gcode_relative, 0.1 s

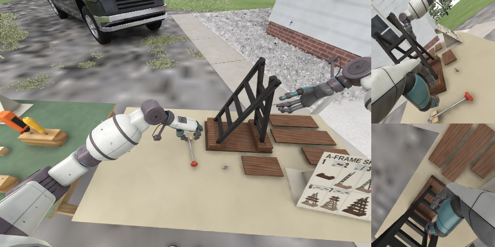R 708 -438 1028, 0 93 -37, 14 -37 -92, 44, tips 21 25 153, 29 90 155, 6 90 154. L 566 4 895, 10 -16 -98, -20 96 -18, 30, tips 22 -34 153, 30 -83 154, 6 -85 154. Base. Head 4 50. Camera 174 5 1472, 64 4 -77, 6 -100 0

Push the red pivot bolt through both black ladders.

T1 G91 G1 X0.0 Y0.0 Z0.0 A0.0 B0.0 C0.0 S44.5
T2 G91 G1 X-5.6 Y-4.9 Z-16.1 A2.1 B1.6 C1.1 S32.7
T2 M100 (thumb) 1.1 -0.1 -0.4
T2 M100 (index) 0.3 1.7 -0.2
T2 M100 (middle) 0.9 1.1 0.8
